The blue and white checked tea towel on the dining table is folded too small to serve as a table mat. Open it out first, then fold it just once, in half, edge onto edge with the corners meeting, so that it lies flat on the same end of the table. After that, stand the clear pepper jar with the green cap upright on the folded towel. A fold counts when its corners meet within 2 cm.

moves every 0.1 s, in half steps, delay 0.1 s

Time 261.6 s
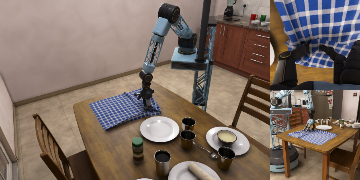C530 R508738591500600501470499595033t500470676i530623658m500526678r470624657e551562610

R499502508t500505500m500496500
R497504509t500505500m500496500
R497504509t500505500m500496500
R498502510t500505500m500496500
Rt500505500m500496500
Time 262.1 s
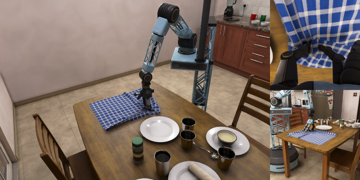C530 R508737592500600501469499595021t500476676i530623658m500520677r470624657e550562611

R497504509t500505500m500496501
R497504509t500505500m500496501
R498502510t500505500m500496500
R499504508t500505500m500495500
R499504506t500505500m500495500
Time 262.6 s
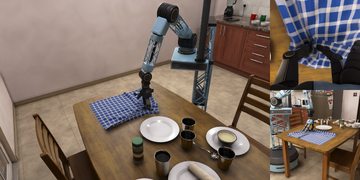C530 R507738594500600501469499595009t500482676i530623658m500514678r470624657e550561612

Rt500505500
Rt500505500m500495500
Rt500500499m500495500
Rt500501500m500499500
R501498504t500507498i500500499m500491496r500499501
R505484503t500513495i500496503m500483492r500495504
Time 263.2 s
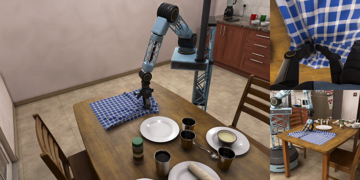C530 R507737594499600502469498595005t500483676i530623658m500511678r470624657e550561612

R507468507t500516493i500493506m500478489r500491507
R509454509i500493505r500492506
R509456509i500494504r500492506
R507462507i500495504r500492505
R505476503i500492505r500492505
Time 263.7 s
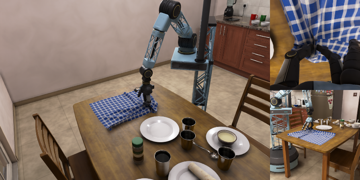C530 R509729596499600501470499595001t500486676i530611668m500510678r470614666e555554616

R502488502r500492505
Rr500492505
Ri500495502r500492505
Ri500495502r500491504
Ri500495503
